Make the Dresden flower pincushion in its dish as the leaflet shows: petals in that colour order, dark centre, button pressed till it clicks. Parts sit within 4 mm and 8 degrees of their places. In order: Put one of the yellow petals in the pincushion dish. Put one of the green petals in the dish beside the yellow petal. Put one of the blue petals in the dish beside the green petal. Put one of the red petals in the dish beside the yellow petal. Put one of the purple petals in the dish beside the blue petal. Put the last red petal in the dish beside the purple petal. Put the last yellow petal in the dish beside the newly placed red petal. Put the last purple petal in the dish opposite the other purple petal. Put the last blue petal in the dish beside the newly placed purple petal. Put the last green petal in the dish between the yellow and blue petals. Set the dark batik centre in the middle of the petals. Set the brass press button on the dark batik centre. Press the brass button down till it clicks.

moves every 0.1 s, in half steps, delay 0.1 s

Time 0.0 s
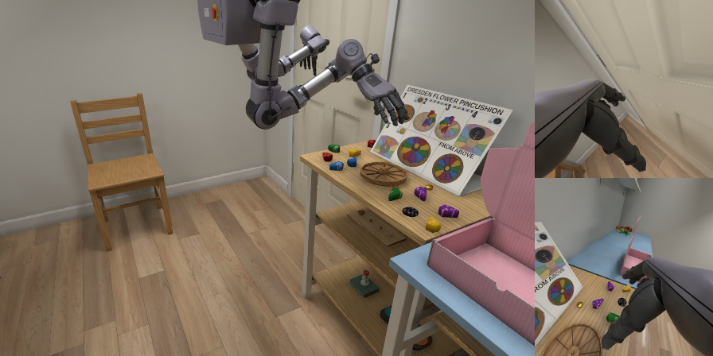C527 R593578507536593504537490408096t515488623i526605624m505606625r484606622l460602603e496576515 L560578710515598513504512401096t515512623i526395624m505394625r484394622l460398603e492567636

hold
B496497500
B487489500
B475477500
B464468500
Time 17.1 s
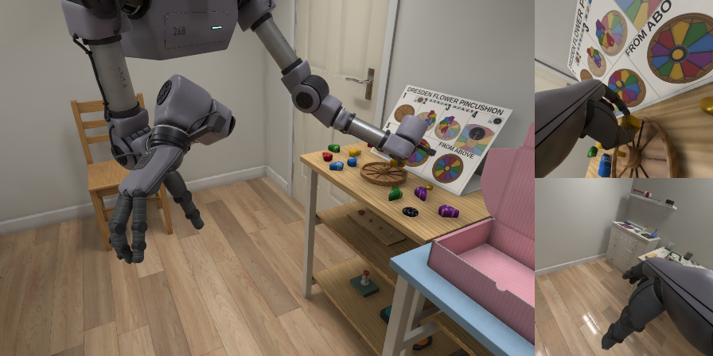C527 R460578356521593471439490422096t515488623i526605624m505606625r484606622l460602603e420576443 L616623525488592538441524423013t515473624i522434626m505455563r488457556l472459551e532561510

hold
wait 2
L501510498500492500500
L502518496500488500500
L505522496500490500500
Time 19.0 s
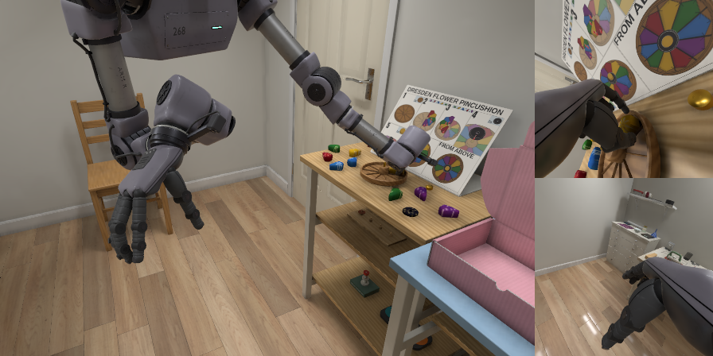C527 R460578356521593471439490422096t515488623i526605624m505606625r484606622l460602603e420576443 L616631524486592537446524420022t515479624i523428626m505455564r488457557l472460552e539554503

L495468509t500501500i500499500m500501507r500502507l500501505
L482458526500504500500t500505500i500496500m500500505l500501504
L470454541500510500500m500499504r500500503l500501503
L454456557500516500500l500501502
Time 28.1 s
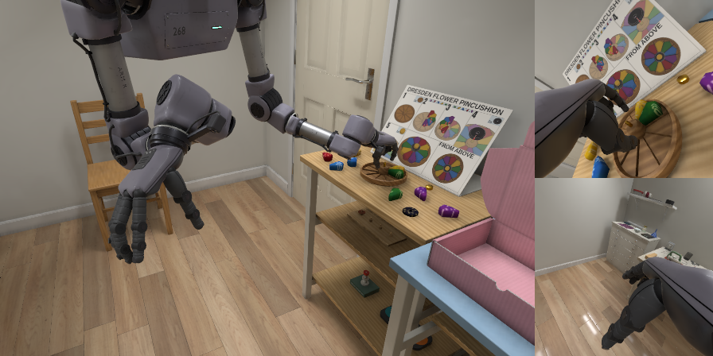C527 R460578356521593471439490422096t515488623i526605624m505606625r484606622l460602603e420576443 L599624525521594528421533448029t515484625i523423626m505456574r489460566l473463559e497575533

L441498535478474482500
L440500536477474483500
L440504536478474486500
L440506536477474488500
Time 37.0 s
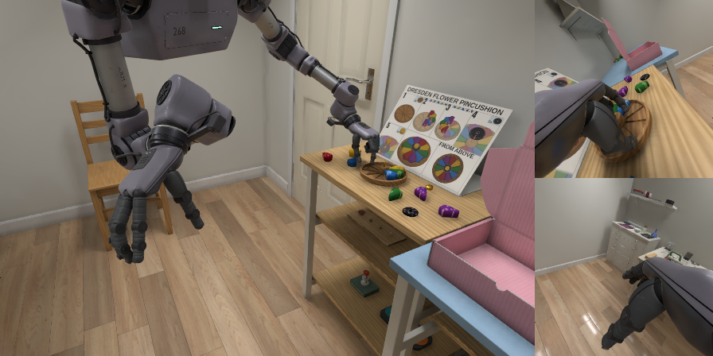C527 R460578356521593471439490422096t515488623i526605624m505606625r484606622l460602603e420576443 L587626534512594469444532576029t515484624i523423626m505456574r489460566l473462559e514535588

L467500537507536483500
L465500536507534483500
L467500537507534483500
L468500535507536486500
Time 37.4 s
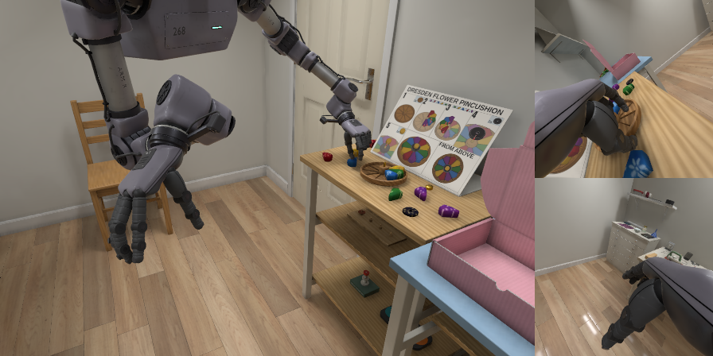C527 R460578356521593471439490422096t515488623i526605624m505606625r484606622l460602603e420576443 L580626542516594470468533589029t515484624i523423626m505456574r489460566l473462559e515530590

L467502537509536487500
L467502537510534485500
L467502537510534485500
L466502534509534487500
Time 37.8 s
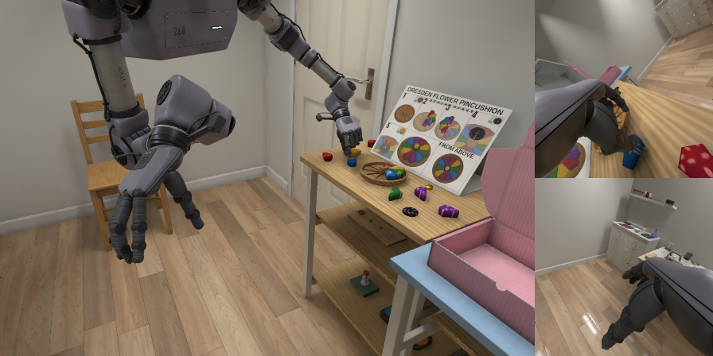C527 R460578356521593471439490422096t515488623i526605624m505606625r484606622l460602603e420576443 L574627549519594472494530595029t515484624i523423626m505456574r489460566l473462559e516527592

L468502535509534487500
L468502535510534485500
L465502536512534486500
L465502536511534488500
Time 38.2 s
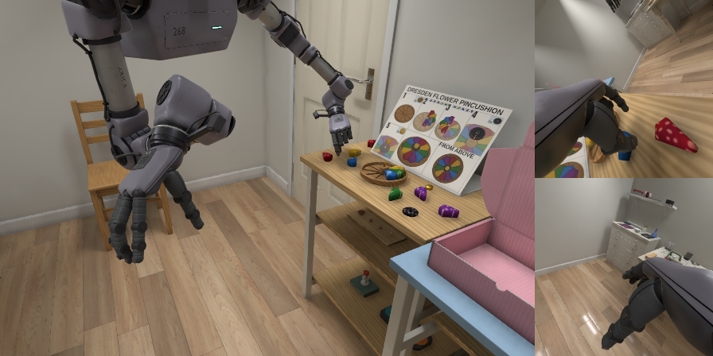C527 R460578356521593471439490422096t515488623i526605624m505606625r484606622l460602603e420576443 L567627557522594473520522595029t515484624i523423626m505456574r489460566l473462559e516524593

L467502537510530489500
L471502534508518493500
L478500525505510496500
L489502512
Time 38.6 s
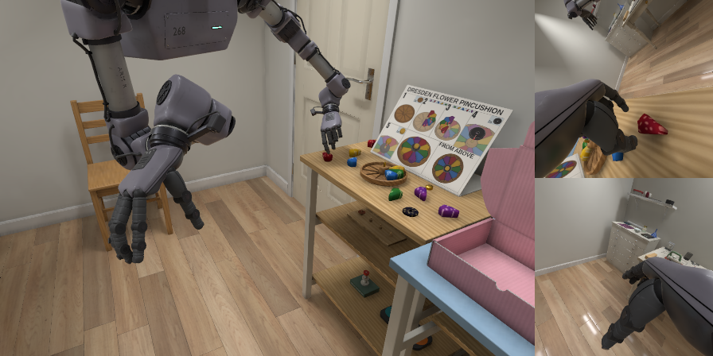C527 R460578356521593471439490422096t515488623i526605624m505606625r484606622l460602603e420576443 L561627564524594475538514591029t515484624i523423626m505456574r489460566l473462559e517519595

hold
hold
L500500500
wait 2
L498512499
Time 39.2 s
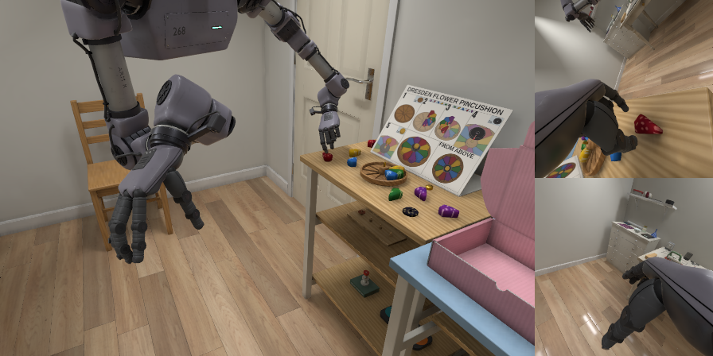C527 R460578356521593471439490422096t515488623i526605624m505606625r484606622l460602603e420576443 L560628565525594475539514591029t515484624i523423626m505456574r489460566l473462559e517519595

L498526499501500503500t500498500i500502500
L498534499t500495500i499505500
L500530500t500492500i499508500
L502520501t500490500i499510500
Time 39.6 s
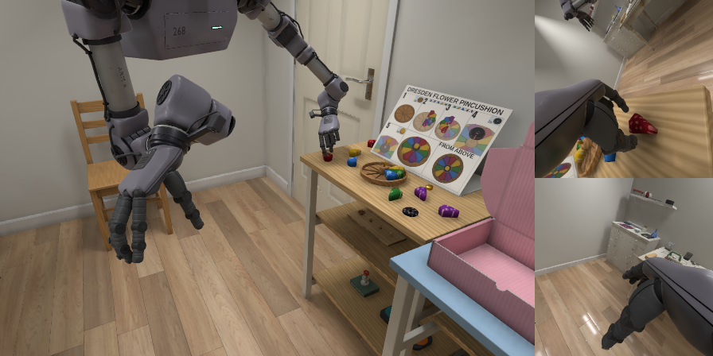C527 R460578356521593471439490422096t515488623i526605624m505606625r484606622l460602603e420576443 L560632565523594475539514591026t515482624i523426626m505456574r489460566l473462559e514525593

Lt500499500i500502500
Lt501496499i500505498m500500499r500500499l500500499
Lt501492498i499510497m500500497r500500497l500500497
Lt501490498
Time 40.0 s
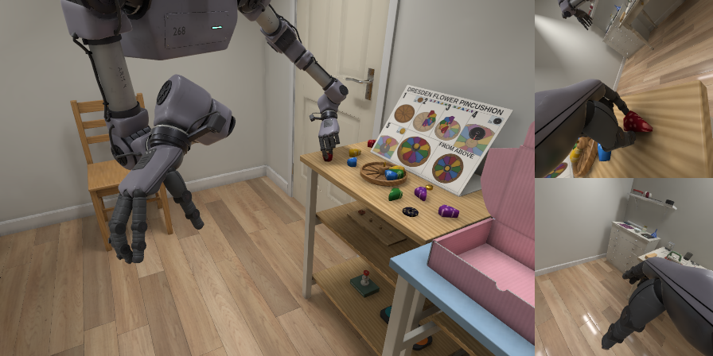C527 R460578356521593471439490422096t515488623i526605624m505606625r484606622l460602603e420576443 L560634565523594475539514591017t515476624i522432625m505456574r489460565l473462559e513528592

Lt501490498m500500497r500500497l500500498
Li499509498m500500497r500500497l500500498
Lm500500497l500500498
Lt501490498m500500497r500500497l500500498
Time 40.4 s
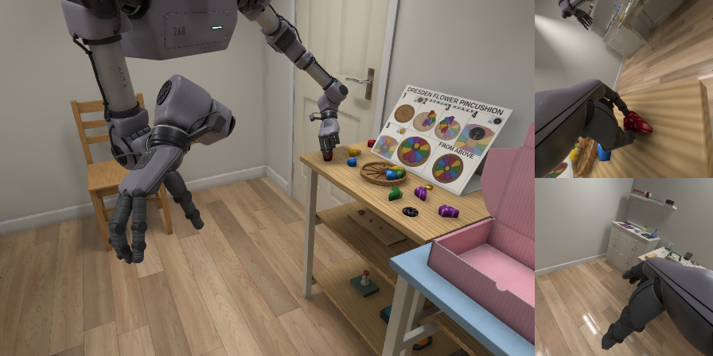C527 R460578356521593471439490422096t515488623i526605624m505606625r484606622l460602603e420576443 L560634565523594476539514591014t515474624i522434625m505456570r489460561l473462556e513528592

Li499510497m500500497l500499498
Lm500500497r500499497l500499498
L500498500
L500494500t502490498m500500497l500499498
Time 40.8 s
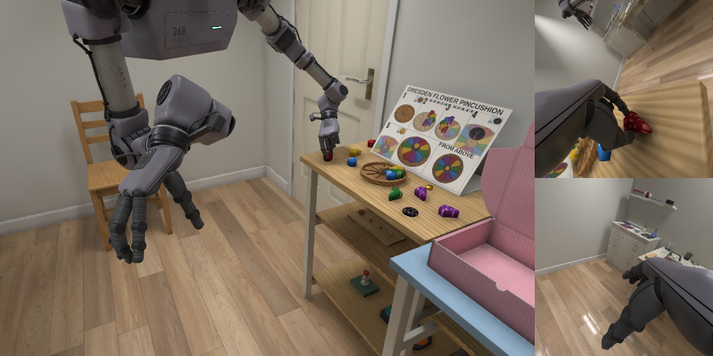C527 R460578356521593471439490422096t515488623i526605624m505606625r484606622l460602603e420576443 L560634565523594476539514591014t514474624i522434625m505456566r489460558l473462553e513528592

L508480497502498501500t503490498m500499498r500499499
L518468491503494504500
L529466484508486511500
L536470478514476516500r500499499l500499500
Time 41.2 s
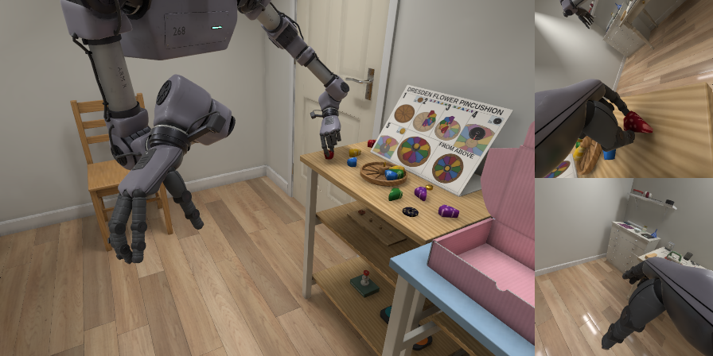C527 R460578356521593471439490422096t515488623i526605624m505606625r484606622l460602603e420576443 L562631564523595477537513592014t514474624i522434625m505455563r488458556l472461551e515523594

L540474476518470518500
L540478476518466516500
L537484477518466514500
L537486477517466511500
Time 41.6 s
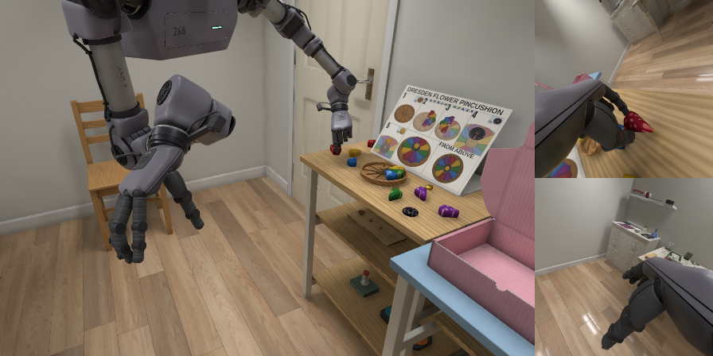C527 R460578356521593471439490422096t515488623i526605624m505606625r484606622l460602603e420576443 L569625560515599492518506598014t515474624i522434625m505455563r488457556l472460551e521515594

L539488477518464509500
L539490477517464507500
L539492477516462504500
L537494477513462500500
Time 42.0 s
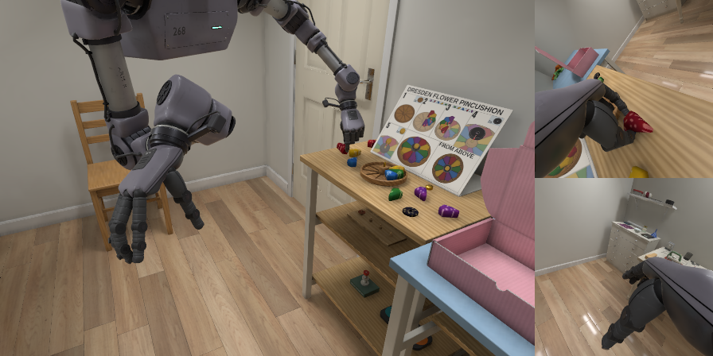C527 R460578356521593471439490422096t515488623i526605624m505606625r484606622l460602603e420576443 L576623556508599507493493600014t515474624i522434625m505455563r488457555l472460551e524512594

L537496477513462498500
L537496477513460498500
L537498477512460495500
L536500478511460492500
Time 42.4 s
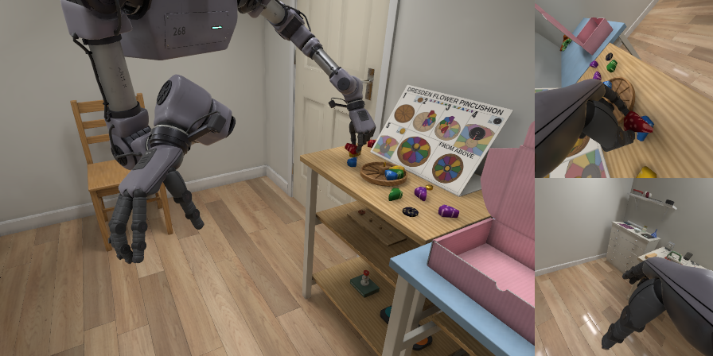C527 R460578356521593471439490422096t515488623i526605624m505606625r484606622l460602603e420576444 L584622552504598518467484593014t515474624i522434625m505455563r488457555l472460551e519519594

L535502480510460489500
L537504481508458489500
L536504483507460488500
L534504482505460487500
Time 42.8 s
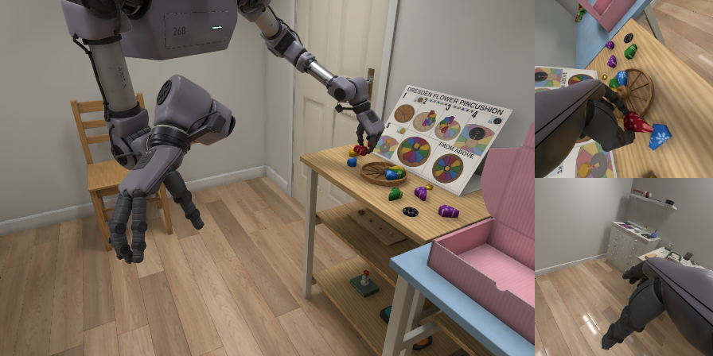C527 R460578356521593471439490422096t515488623i526605624m505606625r484606622l460602603e420576444 L592621548504597525442482579014t515474624i522434625m505455563r488457555l472460551e512534589

L534504482503462486500
L533504481503462486500
L532504483502462483500
L533504481501462480500
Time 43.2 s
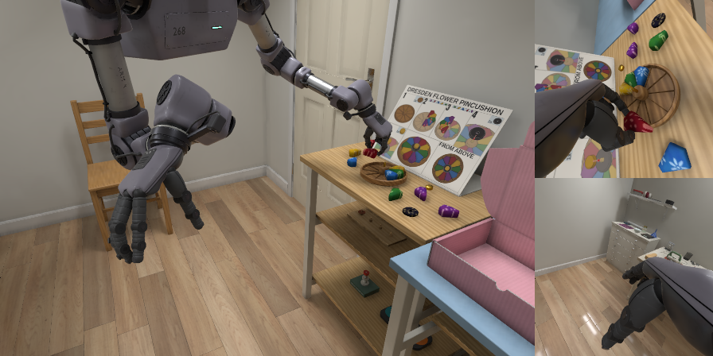C527 R460578356521593471439490422096t515488623i526605624m505606625r484606622l460602603e420576444 L599622544506596528421487560014t515474624i522434625m505455563r488457555l472460551e508548580

L532504483499466479500
L533504481498466478500
L534504482494466477500
L535504480494468477500
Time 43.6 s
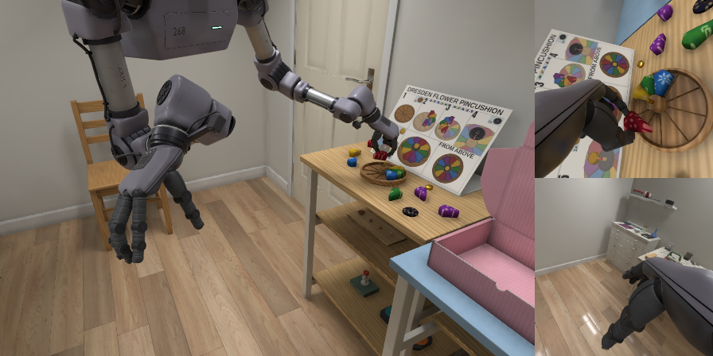C527 R460578356521593471439490422096t515488623i526605624m505606625r484606622l460602603e420576444 L606622540511595530408499538014t515474624i522434625m505455563r488457555l472460551e505559568

L537504481494476481500
L535504480496484487500
L524502488499492493500
hold
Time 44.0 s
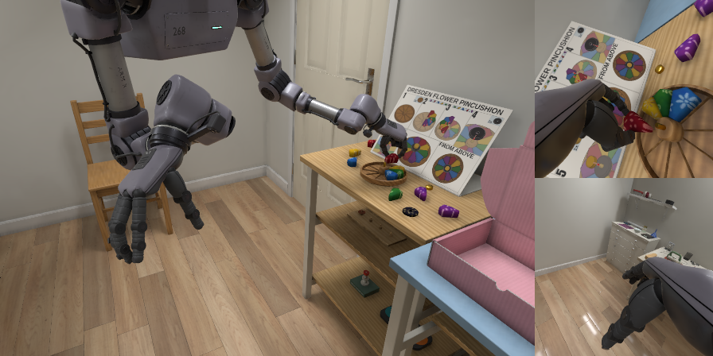C527 R460578356521593471439490422096t515488623i526605624m505606625r484606622l460602603e420576444 L613623536519594528403513521014t515474624i522434625m505455563r488457555l472460551e506565557

hold
hold
L500500500
hold
hold
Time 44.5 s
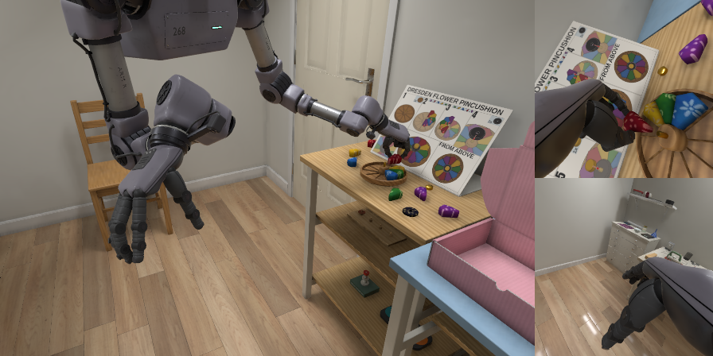C527 R460578356521593471439490422096t515488623i526605624m505606625r484606622l460602603e420576443 L615623535519594529403514520014t515474624i522434625m505455563r488457555l472460551e507566556

L500510500
L500518500
L498524499498500499500
L498526499
L500526500
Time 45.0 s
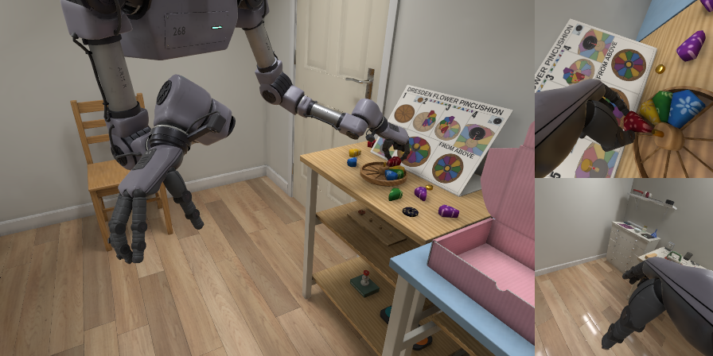C527 R460578356521593471439490422096t515488623i526605624m505606625r484606622l460602603e420576443 L615626535519594528403514520014t515474624i522434625m505455563r488457555l472460551e507566554

L500522500t501492498i499507498
L502514501t501497500i500503500
Lt500501500i500499500
L500502500
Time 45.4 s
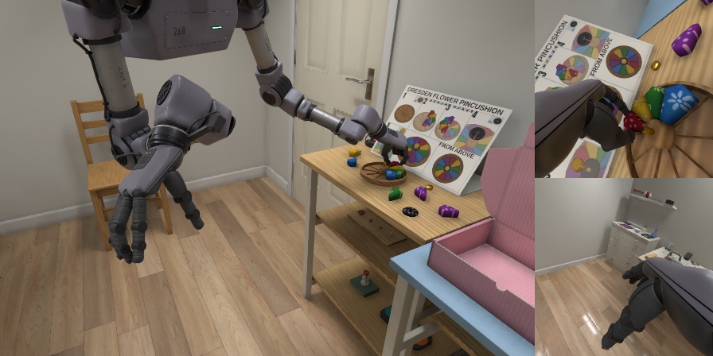C527 R460578356521593471439490422096t515488623i526605624m505606625r484606622l460602603e420576443 L615630535520594528403514520015t515474624i522434625m505455563r488457555l472460551e507567552

Lt500501500i500499500
Lt500501500i500499500
Lt500502500i500498500
L500496500
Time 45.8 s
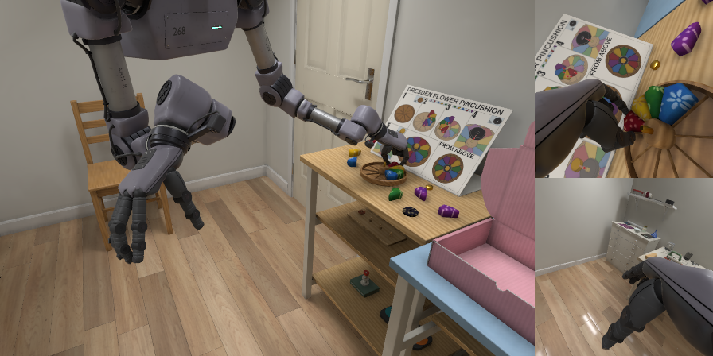C527 R460578356521593471439490422096t515488623i526605624m505606625r484606622l460602603e420576443 L615631535520594528403514520018t514476624i522432625m505455563r488457555l472460551e507567552

L500482496m500501504r500501503l500501503
L502468488498498499500t500501500i500498500m500500506r500502506l501502505
L507462465492492494500t501505500i501495500m500500506r500503507l501502506
L511462440486486488500t501506500i501494500m500500506r500501506
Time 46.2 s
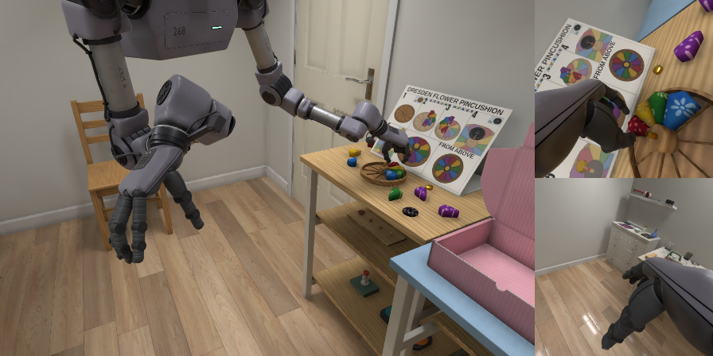C527 R460578356521593471439490422096t515488623i526605624m505606625r484606622l460602603e420576443 L615626534520594527403515519020t514478624i523429625m505456568r488459560l473462555e507567553

L513468423479480484500m500501505r500500504l500500503
L514476422473476483500r500500503l500500502
L513484423469476486500
L513488423470476489500m500500501
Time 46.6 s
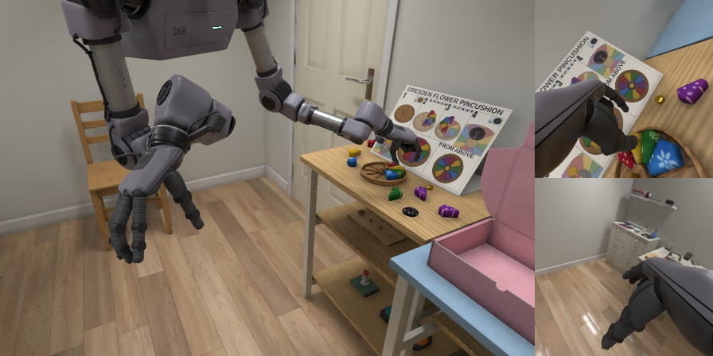C527 R460578356521593471439490422096t515488623i526605624m505606625r484606622l460602603e420576443 L618620518527595515404527501028t515483624i523424625m505457574r489460566l473462559e506570544

L515492424470476493500
L516496422468476497500
L517498425468478501500
L515502424469478504500
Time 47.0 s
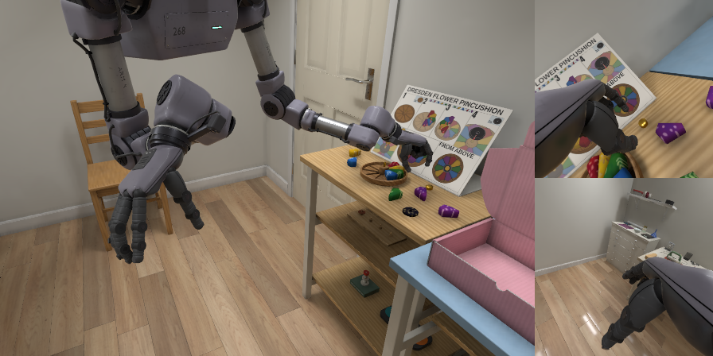C527 R460578356521593471439490422096t515488623i526605624m505606625r484606622l460602603e420576444 L621619502529596498407528478028t515484624i523424625m505457574r489460566l473462559e508573531

L515508424469476508500
L515514424469476511500
L517518425472476515500
L517522425473476517500
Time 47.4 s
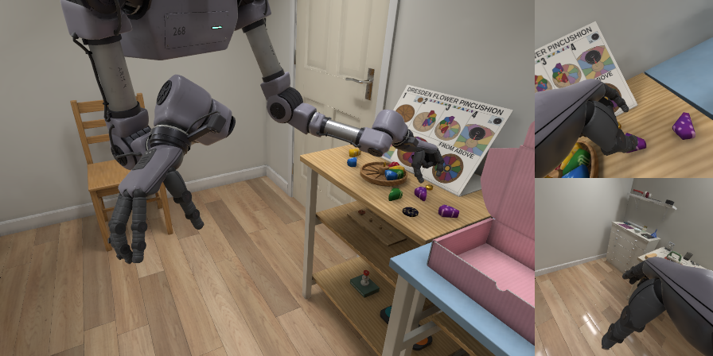C527 R460578356521593471439490422096t515488623i526605624m505606625r484606622l460602603e420576444 L623621486525595482411516458028t515484624i523424625m505457574r489460566l473462559e513572517

L518524423475476521500
L517526428480478521500
L514522439487486516500
L508518455493492510500
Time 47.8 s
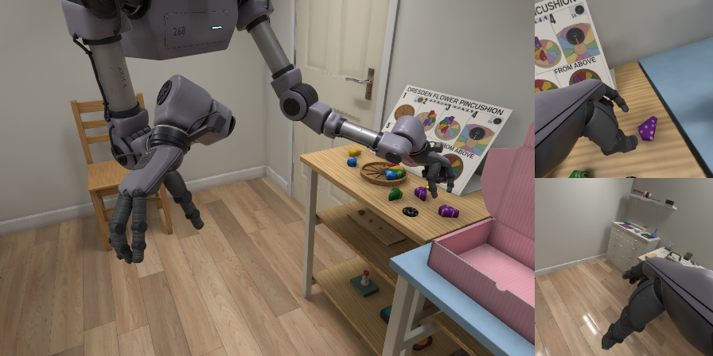C527 R460578356521593471439490422096t515488623i526605624m505606625r484606622l460602603e420576444 L626626470516594470418496443028t515484624i523424625m505457574r489460566l473462559e522565503

L503512477
hold
L500502500
hold
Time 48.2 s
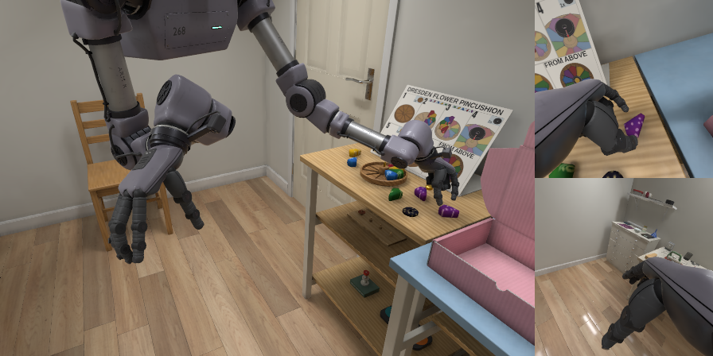C527 R460578356521593471439490422096t515488623i526605624m505606625r484606622l460602603e420576444 L627628466514594469419492442028t515484624i523424625m505457574r489460566l473462559e527561497

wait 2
L500512500
L500526500t500499500i500501500
L500532500t500495500i500505500
L500530500t500492500i499508500
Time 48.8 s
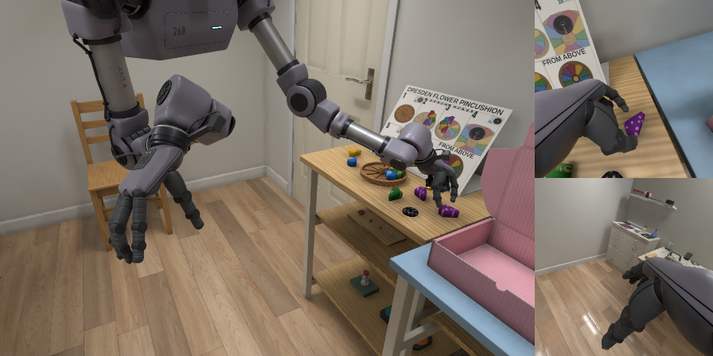C527 R460578356521593471439490422096t515488623i526605624m505606625r484606622l460602603e420576443 L627631466514594469419492442028t515484624i523424625m505457574r489460566l473462559e528561496

L500520500t500489500i499510500
Lt500499500i500501500
Lt500496499i500505499m500500498r500500499l500500499
Lt501492498i500509497m500500497r500500497l500500497
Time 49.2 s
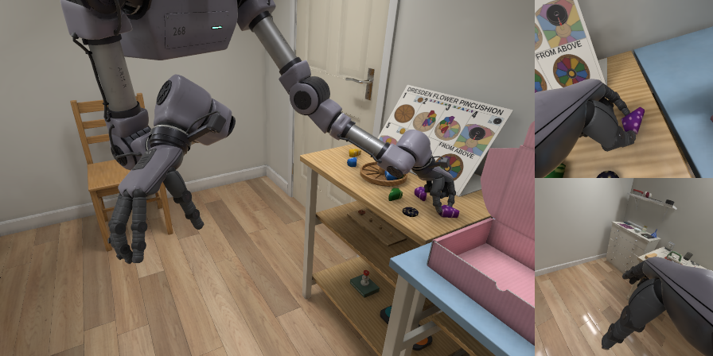C527 R460578356521593471439490422096t515488623i526605624m505606625r484606622l460602603e420576443 L627635466514594469419492442016t515476624i522432626m505457574r489460566l473462559e529559495

Lt500491499m500500497
Lm500500497r500500497l500500498
L500502500t501491499m500500497r500500497l500500498
L500502500t502490498i499508499m500500497r500500497l500500498
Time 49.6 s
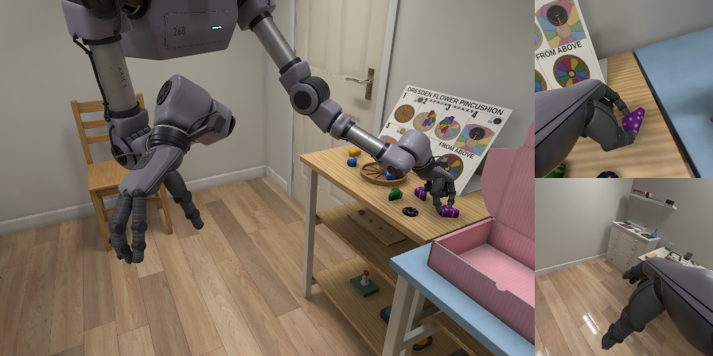C527 R460578356521593471439490422096t515488623i526605624m505606625r484606622l460602603e420576443 L627635466514594469419492442014t514475624i522434625m505457571r489460563l473462556e529559495

Lm500500497r500500497l500500498
Lt502490498i499510498m500500497r500499497l500499498
Lm500500497l500499498
L500498500m500500497r500499498l500499498
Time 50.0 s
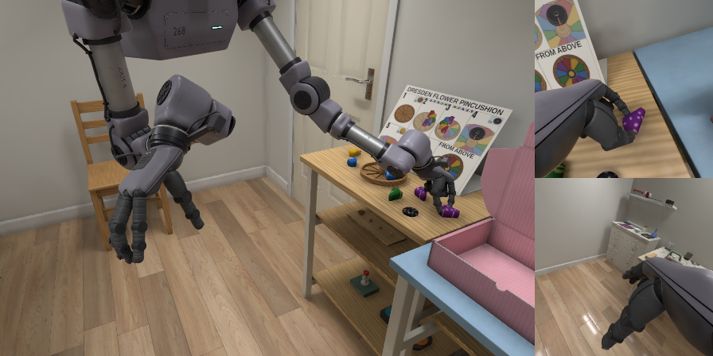C527 R460578356521593471439490422096t515488623i526605624m505606625r484606622l460602603e420576443 L627635466514594469419492442014t514474624i522434626m505457567r489460559l473462554e529559495

L499494502i499510497r500499498l500499498
L495482506500498500500
L492470511500494500500t502488497i499512496m500499499r500499499l500499499
L483464523500482500500
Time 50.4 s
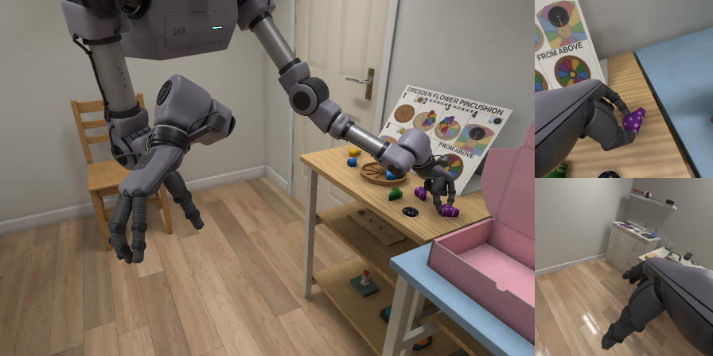C527 R460578356521593471439490422096t515488623i526605624m505606625r484606622l460602603e420576443 L627633466514594469419492441014t514474624i522434625m505457564r488458556l472460551e528560496

L477466531500470500500
L473472533500462500500
L473474533500460500500
L476478533500462500500
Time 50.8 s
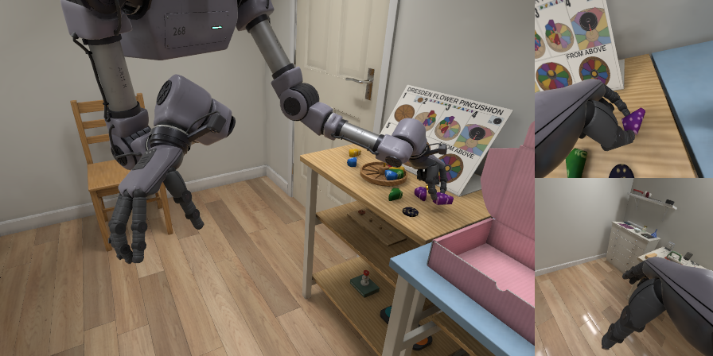C527 R460578356521593471439490422096t515488623i526605624m505606625r484606622l460602603e420576443 L623626472519594471432492427014t514474624i522435625m505456563r488458556l472460551e522565499

L475480534500462500500
L472484535500460500500
L472486535502460501500
L472490535502460501500
